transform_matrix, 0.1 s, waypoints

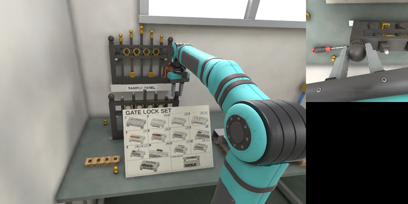R 563 -175 276, 0 0 -100, 11 99 0, 32. Base. Camera -70 323 615, 78 -44 -44, -47 -88 3
matrix: -0.994 0.111 0.002 0.563 0.111 0.994 0.003 -0.175 -0.001 0.003 -1.000 0.276; gripper: 0.032
base: 0.000 0.000 0.000

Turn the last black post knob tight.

matrix: -0.733 0.680 0.002 0.563 0.680 0.733 0.002 -0.175 0.000 0.003 -1.000 0.277; gripper: 0.023
